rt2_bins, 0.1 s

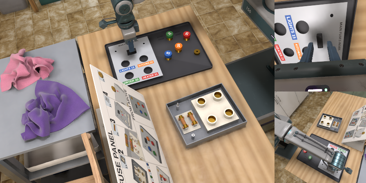R 735 -63 67, 0 0 -100, -8 -100 0, 34. Camera 906 787 999, -11 -55 -83, -93 34 -11

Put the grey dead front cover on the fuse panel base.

0 128 128 124 128 128 128 176
